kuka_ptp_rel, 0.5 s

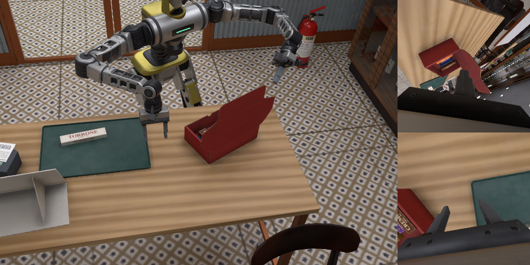R joints 109 69 -108 104 -95 80 57, 466 -367 121, 23 -9 -97, -37 -93 0, 68. L joints 80 61 -69 94 117 -54 -91, 542 190 219, 39 -73 -55, 74 -11 67, 0. Torso joints 322. Base. Camera 1503 -979 1377, -55 44 -71, 58 81 5

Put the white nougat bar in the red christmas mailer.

R: PTP_REL {A1 1.29, A2 22.65, A3 2.40, A4 12.19, A5 -7.30, A6 12.26, A7 25.26}
L: GRIP(0.5)
